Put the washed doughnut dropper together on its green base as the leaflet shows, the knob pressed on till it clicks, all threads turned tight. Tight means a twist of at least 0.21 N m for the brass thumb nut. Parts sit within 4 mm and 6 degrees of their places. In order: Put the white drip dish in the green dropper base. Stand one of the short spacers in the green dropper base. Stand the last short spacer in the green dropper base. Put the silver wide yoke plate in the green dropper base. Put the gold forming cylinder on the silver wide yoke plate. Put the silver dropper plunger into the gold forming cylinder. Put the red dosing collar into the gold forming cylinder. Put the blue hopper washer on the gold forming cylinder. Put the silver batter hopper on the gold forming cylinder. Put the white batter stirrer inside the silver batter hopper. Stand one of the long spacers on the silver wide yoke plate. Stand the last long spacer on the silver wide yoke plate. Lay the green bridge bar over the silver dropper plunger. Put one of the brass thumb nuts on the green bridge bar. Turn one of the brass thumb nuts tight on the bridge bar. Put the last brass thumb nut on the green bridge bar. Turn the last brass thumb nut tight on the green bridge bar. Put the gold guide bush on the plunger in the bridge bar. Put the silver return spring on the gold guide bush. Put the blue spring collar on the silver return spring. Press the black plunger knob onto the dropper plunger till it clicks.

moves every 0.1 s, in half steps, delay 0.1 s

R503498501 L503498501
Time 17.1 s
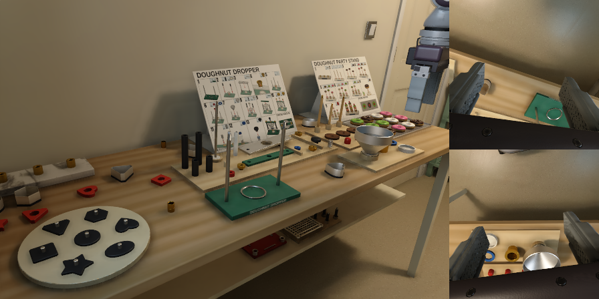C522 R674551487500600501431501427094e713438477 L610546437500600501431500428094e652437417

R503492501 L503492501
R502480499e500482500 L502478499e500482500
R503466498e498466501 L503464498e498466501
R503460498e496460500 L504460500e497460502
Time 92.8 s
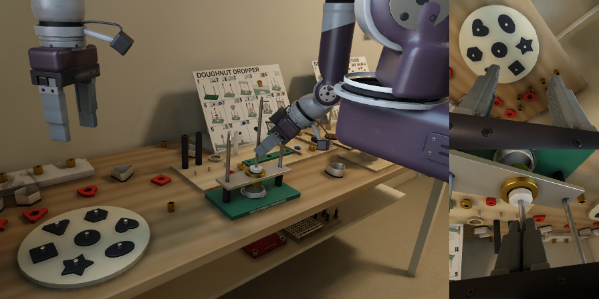C522 R523583453440576523463499407007e567471436 L441546380499600501477500403061e493444368

R504508500
R503510498
R503508498
R502508499
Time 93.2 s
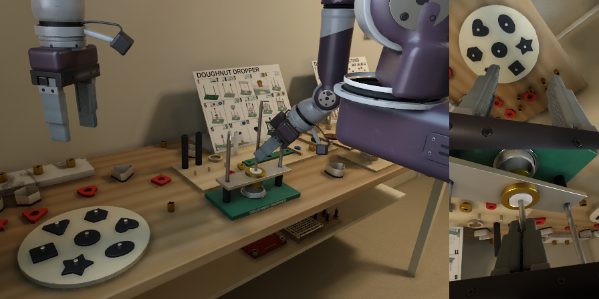C522 R523586453440576524463499407007e566474437 L441546380499600501477500403061e493444368

R503508501
R504508500
R504508500500500500500
R502508499
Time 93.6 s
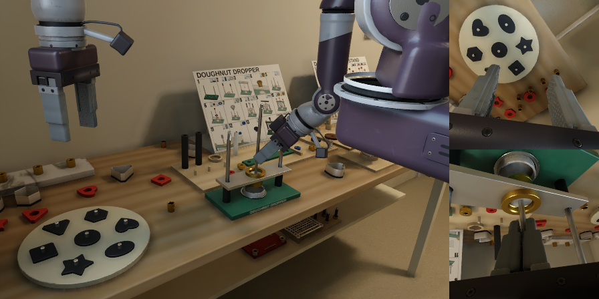C522 R523588453440577523463499407007e566476437 L441546380499600501477500403061e493444368

R502508499
R503508501
R503508501
R502508499
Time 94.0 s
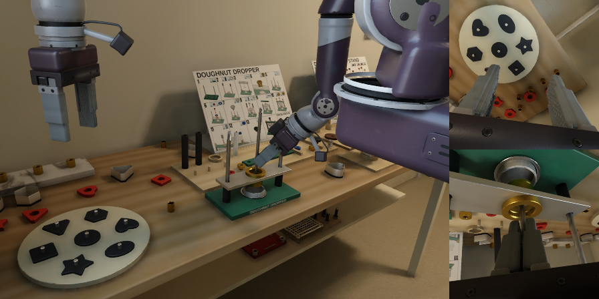C522 R523590453440577523463499407007e565478437 L441546380499600501477500403061e493444368

R503508498
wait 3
R503498501
hold
hold
R502498499
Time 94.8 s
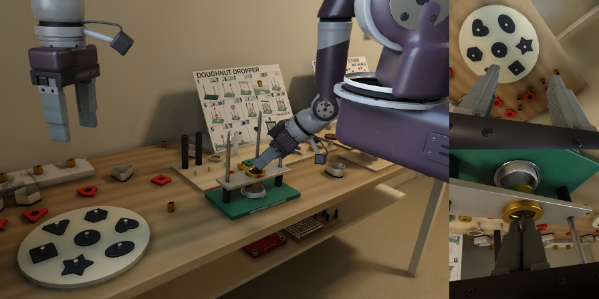C522 R523592453440577523463499407007e565480437 L441546380499600501477500403061e493444368

hold
R502498499500500500513
hold
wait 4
R519476493
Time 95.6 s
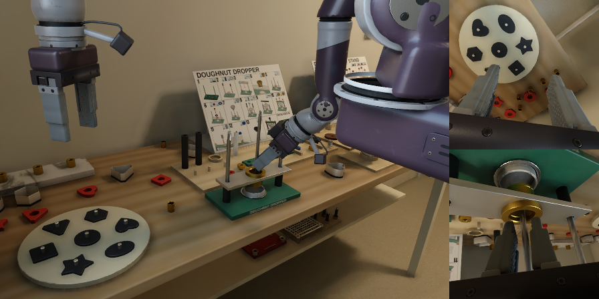C522 R523592453440577523463499407020e565480437 L441546380499600501477500403061e493444368

R534452486
R529434487500496500500
R518422491499492498504
R507406496499490498500
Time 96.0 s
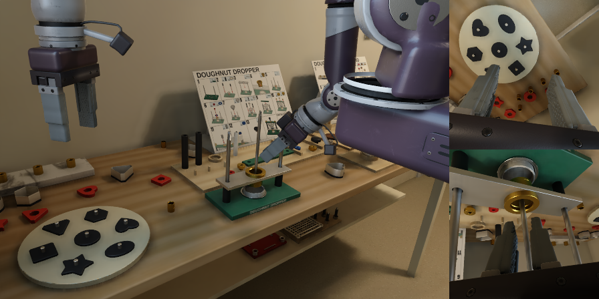C522 R528583451440577523464499407020e568471436 L441546380499600501477500403061e493444368

R502392499501488497500
R501386497501488497500
R499384498498488497504
R491390505498486497500
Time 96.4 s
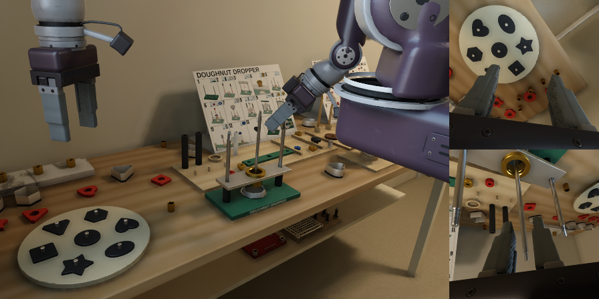C522 R529561450440578518472501404024e578449434 L441546380499600501477500403061e493444368

R482404516499486498503
R458440539499490498500
R436476560499492498500
R422502571500492500500
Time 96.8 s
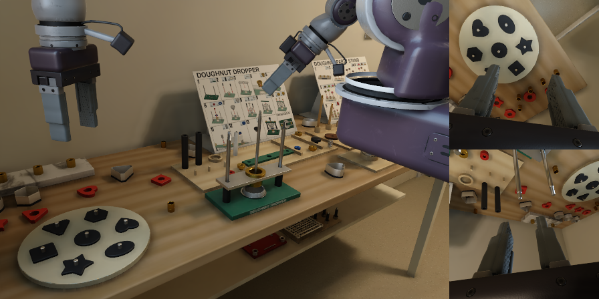C522 R525541454440579513480501402031e587435433 L441546380499600501477500403061e493444368

R419516575500494500504
R419520575500494500500
R423520577501494502504
R440528574499492503500
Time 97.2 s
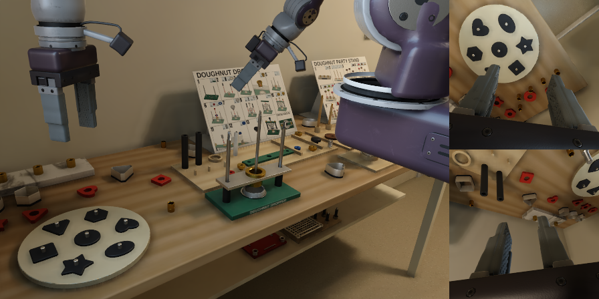C522 R506544471441580510485501401035e576443444 L441546381499600501477500403061e493444368

R466536570499492503500
R520540544502492503500
R570544516502494503505
R592554497500494504500
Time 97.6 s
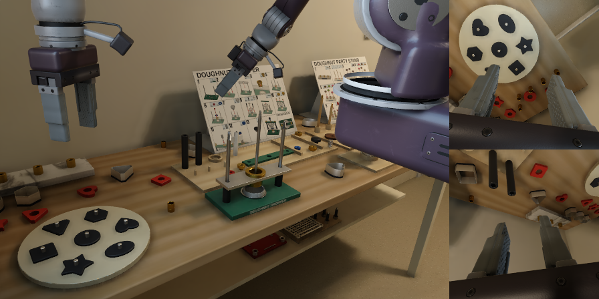C522 R499552485440580506492501400039e572455454 L441546381499600501477500403061e493443368

R588570491500494504500
R559588492501492502500
R529604494501488502504
R512610497501488502500
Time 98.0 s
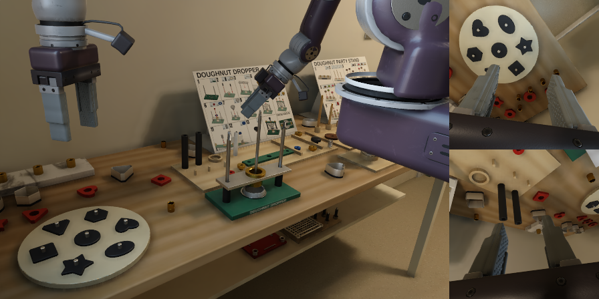C522 R516568484438578502497501400044e575462461 L441546380499600501477500403061e493444368

R505604497501488502500
R503590498502490503500
R502574496502492503500
R495552496501494502500
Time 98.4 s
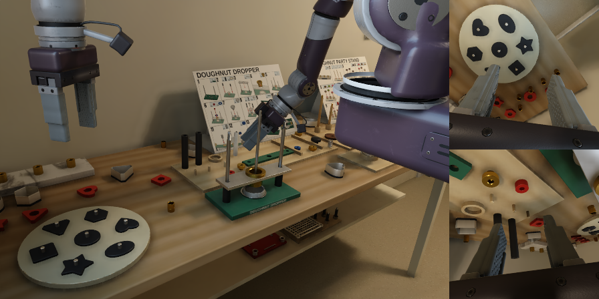C522 R517591484437578497506501400048e573483467 L441546381499600501477500403061e493444368

R489536497500496500503
R492518498500498500500
hold
hold
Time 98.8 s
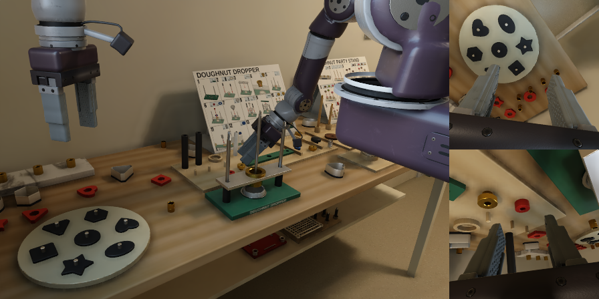C522 R515600483437577494510501400051e572493467 L441546380499600501477500403061e493444368

hold
hold
hold
R486516499500500500490
R471534499500500500489
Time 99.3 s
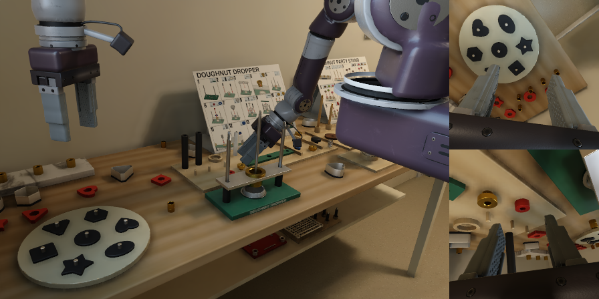C522 R515600483437577495510501400051e572493467 L441546380499600501477500403061e493444368

R466540498
R468538498
R476530498501500502500
R485520498
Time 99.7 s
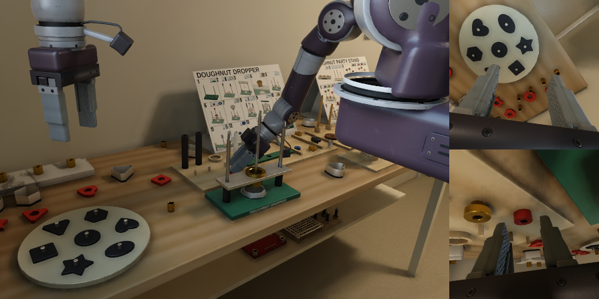C522 R507609483437577494510501400040e569503465 L441546380499600501477500403061e493444368

R492508498
hold
R503498501
hold
hold
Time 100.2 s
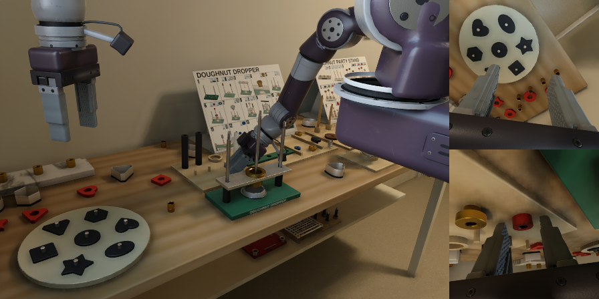C522 R505611483436577495510501400040e569508463 L441546380499600501477500403061e493443368

R503498498500500500479
hold
hold
hold
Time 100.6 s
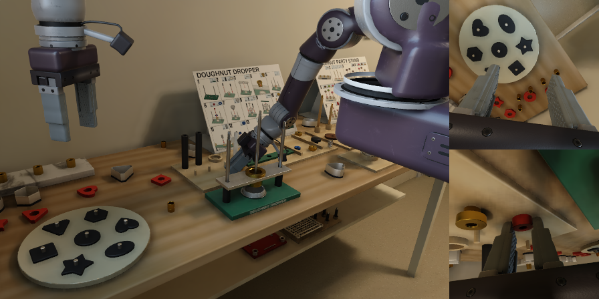C522 R505611483437577495510501400023e569508463 L441546380499600501477500403061e493444368

R503498501500500500495
hold
hold
hold
R502476499500502500500
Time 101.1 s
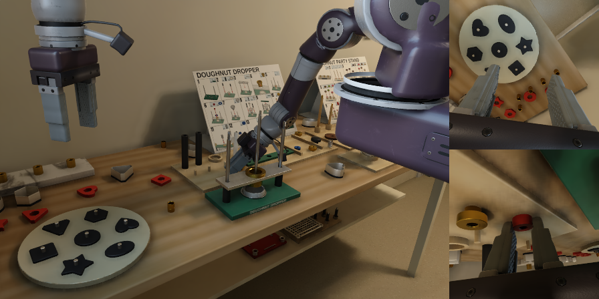C522 R505611483437577495510501400023e569508463 L441546380499600501477500403061e493444368

R502452499
R503426501499504498500
R504408500499508498500
R502392499499510498500
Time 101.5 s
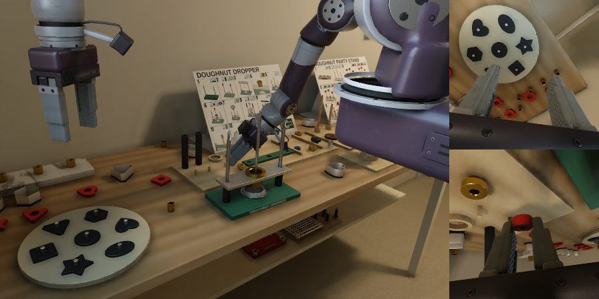C522 R506600483437578497506501400023e568498464 L441546380499600501477500403061e493444368

R501388497499510498500
R500384496499510498500
R499388487499510498500
R493398469500514496500
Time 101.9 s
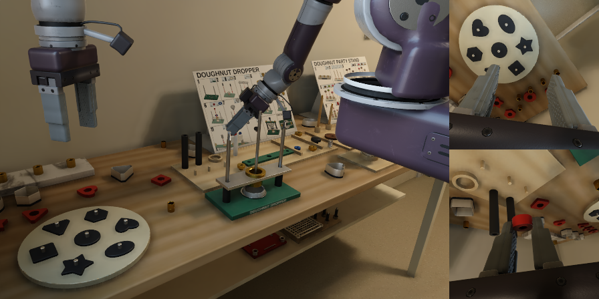C522 R506575483437578502498501400023e569474460 L441546380499600501477500403061e493444368

R491408451500520496500
R509424438500522500500
R534440432501524502500
R552452431501524502500
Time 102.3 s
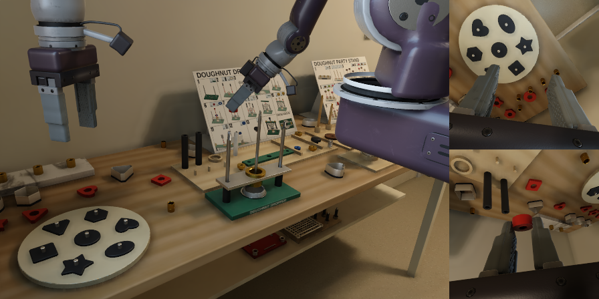C522 R506557471439579512483501402023e571455448 L441546380499600501477500403061e493444368

R562460432498524501500e527446441
R557468444499520503500e524456450
R546476456501516502500e518470461
R531494470501510502500e508488474
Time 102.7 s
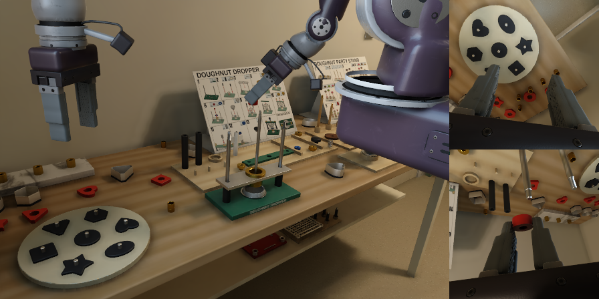C522 R518549458440577521467500406023e577443435 L441546380499600501477500403061e493443368

R519508481501506502500e497504488
R511508491e495508496
Re496502498
R502498499
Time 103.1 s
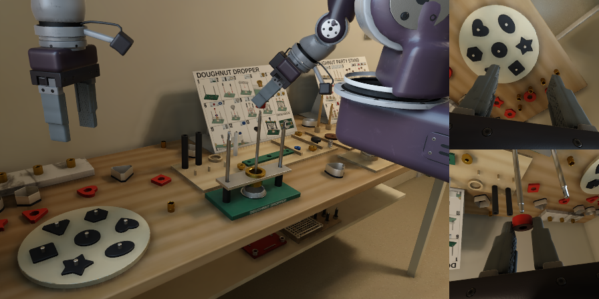C522 R521550454441577524463500407023e578442432 L441546380499600501477500403061e493444368

hold
hold
R503502498
R503506498
R503508498
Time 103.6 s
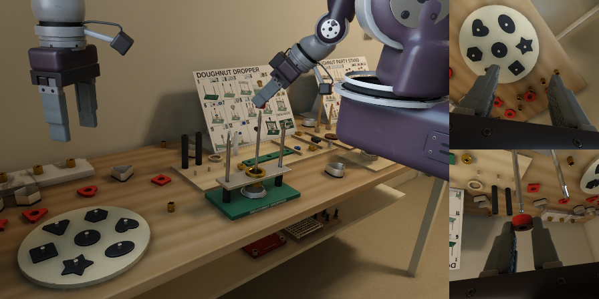C522 R521551454441577524463500407023e577442432 L441546380499600501477500403061e493443368

R504508500
R504510500
R504510500
R502508499
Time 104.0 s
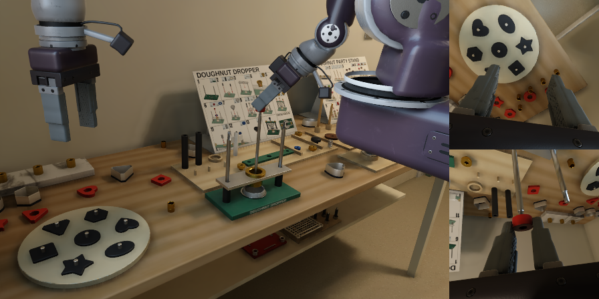C522 R521553454441577524463500407023e576444432 L441546380499600501477500403061e493443368

R502508499
R504508500
R504508500
R503508501
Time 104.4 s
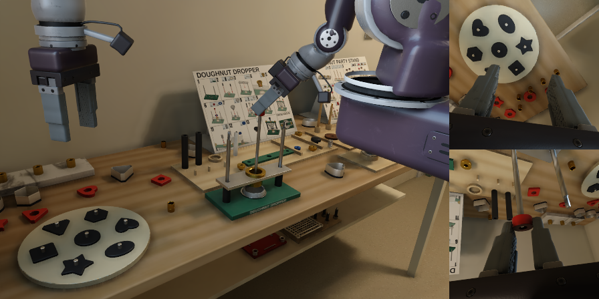C522 R521555454440577524463500407023e575446433 L441546380499600501477500403061e493443368

R503508501
hold
hold
hold
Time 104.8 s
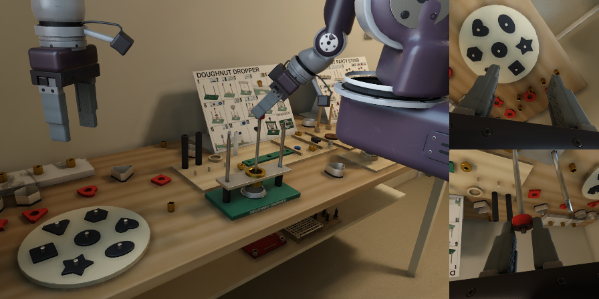C522 R521557454440577524463500407023e574447433 L441546380499600501477500403061e493443368

R502516499
R502536499
R503546501
R504550500
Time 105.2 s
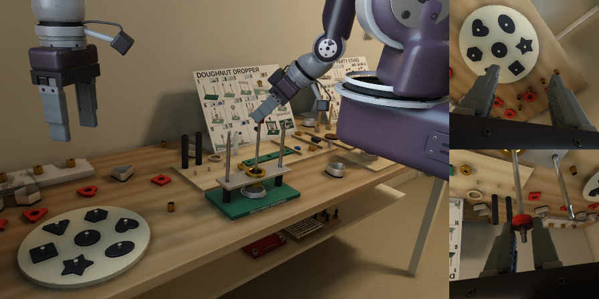C522 R521561454441577524463500407023e572451434 L441546380499600501477500403061e493443368

R504550500
R504550500
R504550500
R503550498
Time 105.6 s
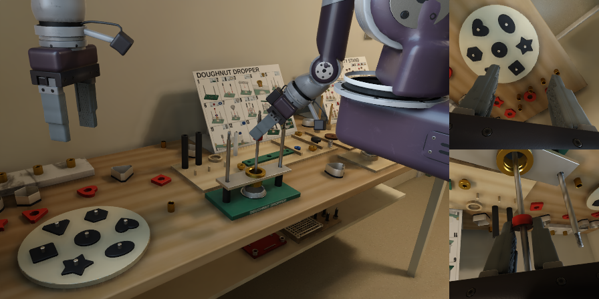C522 R521573454441577524463500407023e567461436 L441546380499600501477500403061e493443368

R502550499
R504550500
R504548500
R504546500
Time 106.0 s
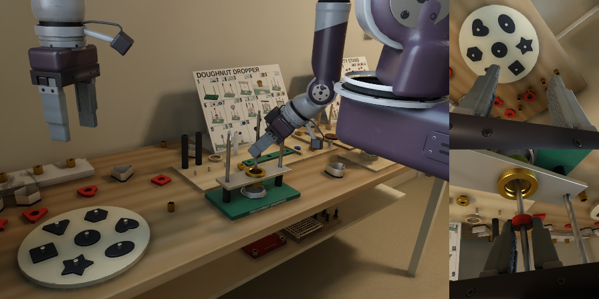C522 R520584454440577524463500407023e563472438 L441546380499600501477500403061e493443368

R503536501
R502526499
R503512498
hold
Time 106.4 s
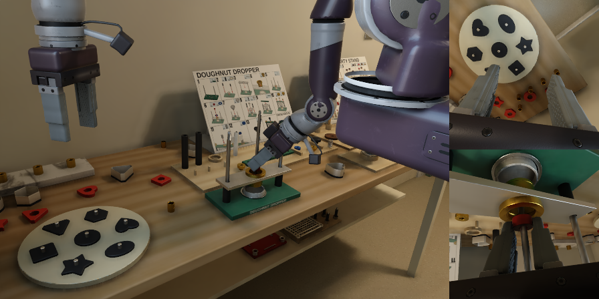C522 R520593455440577524463500407023e561481438 L441546380499600501477500403061e493443368

hold
R503498501498500501514
hold
R500498500500500500500
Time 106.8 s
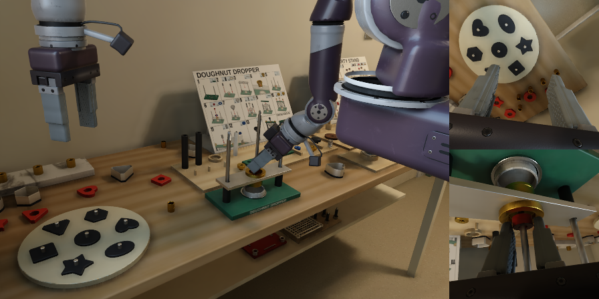C522 R521594454440577523463499407037e561482439 L441546380499600501477500403061e493443368

R502498499
hold
hold
hold
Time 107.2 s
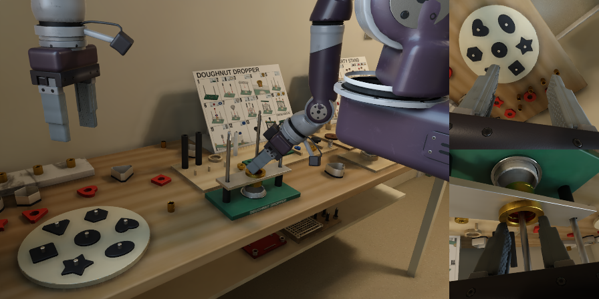C522 R520594454440577523463499407037e561481439 L441546380499600501477500403061e493443368

R519474493
R536448485
R530430488
R517418494500500500504
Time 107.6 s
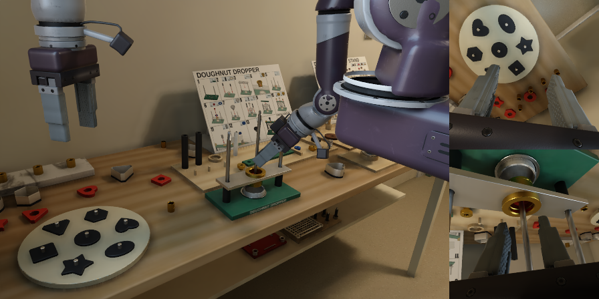C522 R525586453440577523463499407037e563476438 L441546380499600501477500403061e493443368

R508400498
R502384499500500500505
R500378500
R504380502500502500503
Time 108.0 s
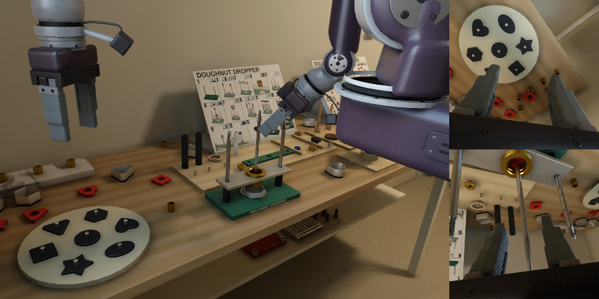C522 R526564452440577523463499407043e571455435 L441546380499600501477500403061e493443368

R520392514500506500500
R538410528500510500500
R562450549500518500500
R584490564500528500505
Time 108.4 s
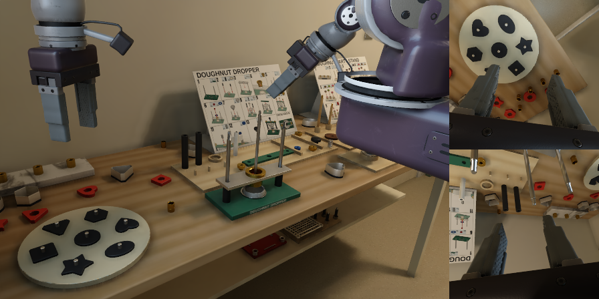C522 R532542456441576527458500409046e586435431 L441546380499600501477500403061e493443368

R596512573500532500500
R601520577502536499503
R604522577502538499500e520512551 Le500502500
R607522575502540499500
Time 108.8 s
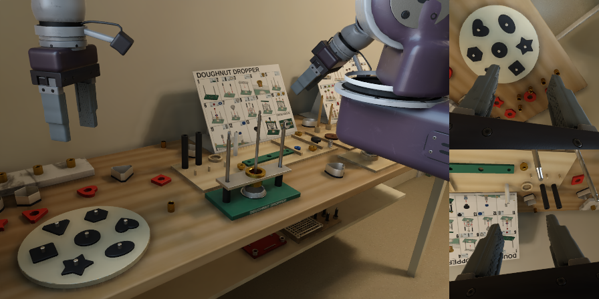C522 R552545473450577540437499422054e594434438 L441546380499600501477500403061e493444368

R608522577502540499500
R608522577501540497505
R607522575501542497500
R607522575502542499503
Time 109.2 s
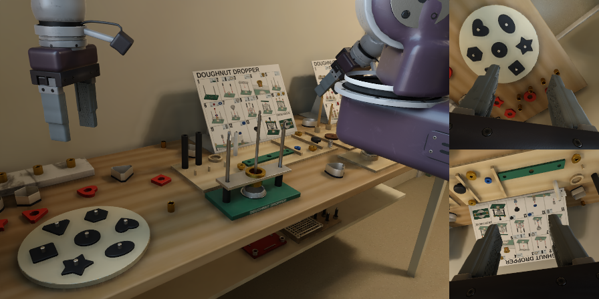C522 R574550489463577552418499443059e600438450 L441546380499600501477500403061e493444368

R608524572502540499500
R609522574502538499500
R606524574502536499500
R605528572500536500505
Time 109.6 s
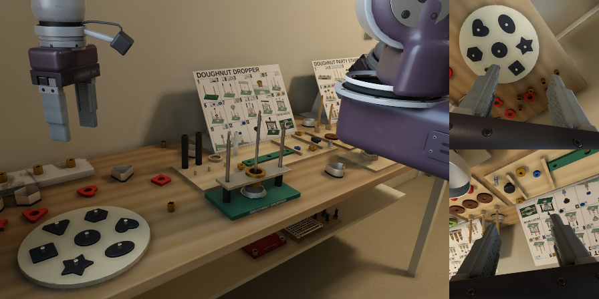C522 R596556506479577561405499468062e610443460 L441546380499600501477500403061e493444368

R604532570499534498500
R603538568501530497503
R602546567502528499500
R598550564502526499500
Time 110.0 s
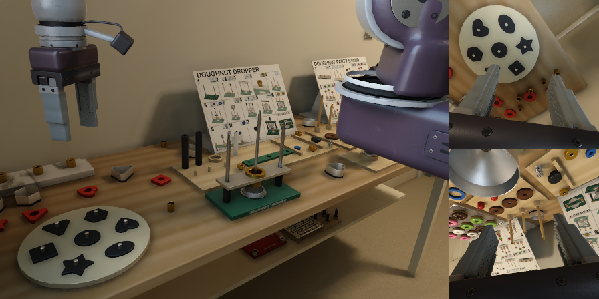C522 R618564522493577563400499491070e622451470 L441546380499600501477500403061e493444368

R594556562502524499500
R590562560502522499505
R587566557502520499500
R584570554499520498500
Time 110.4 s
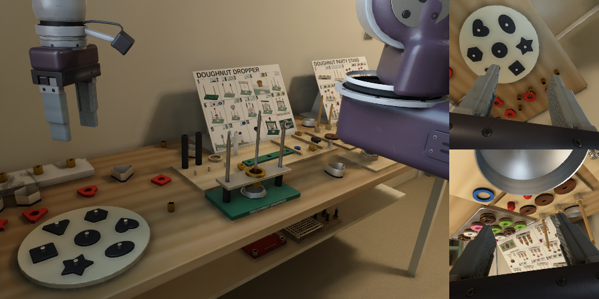C522 R637577537504577564400499507075e632465479 L441546381499600501477500403061e493444368

R582570553499518498500
R577566549502514499504
R568558543502512499500
R557550536502510499500
